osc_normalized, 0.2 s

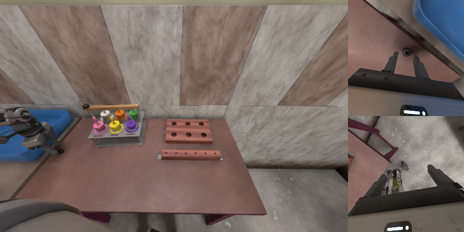R 270 -400 1053, 0 0 -100, -34 -94 0, 110. L 255 664 847, 1 0 -100, 78 62 1, 42. Base. Camera 120 23 1341, 70 21 -68, 28 -96 0

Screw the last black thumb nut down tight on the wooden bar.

[0.000, 0.000, 0.000, 0.000, 0.000, 0.000, -1.00, 0.004, 0.008, -0.076, -0.004, 0.013, 0.001, 0.24, 0.000, 0.000, 0.000]
